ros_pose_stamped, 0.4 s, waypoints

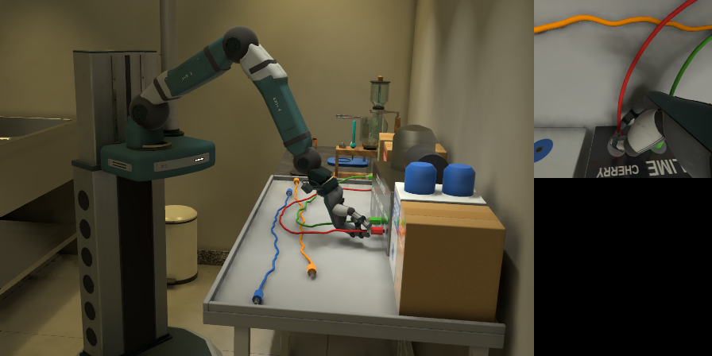R 676 211 52, 97 7 -24, -25 32 -91, 6, tips 16 32 124, 16 62 125, 6 43 74. Base. Camera 1432 -1040 540, -64 73 -24, 75 66 2
pose: {position: {x: 0.6761, y: 0.2108, z: 0.0518}, orientation: {x: -0.476, y: 0.629, z: -0.337, w: 0.514}}
gripper: {position: 0.0058}
thumb: {thumb_x: 0.0155, thumb_y: 0.0317, thumb_z: 0.1240}
index: {index_x: 0.0156, index_y: 0.0618, index_z: 0.1253}
middle: {middle_x: 0.0062, middle_y: 0.0432, middle_z: 0.0739}
base: {forward: 0.0000, left: 0.0000, turn_left: 0.000}

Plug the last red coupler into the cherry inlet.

pose: {position: {x: 0.6760, y: 0.2108, z: 0.0520}, orientation: {x: -0.476, y: 0.629, z: -0.337, w: 0.514}}
gripper: {position: 0.0000}
thumb: {thumb_x: 0.0151, thumb_y: 0.0361, thumb_z: 0.1240}
index: {index_x: 0.0161, index_y: 0.0579, index_z: 0.1255}
middle: {middle_x: 0.0061, middle_y: 0.0432, middle_z: 0.0741}
base: {forward: 0.0001, left: 0.0000, turn_left: 0.000}
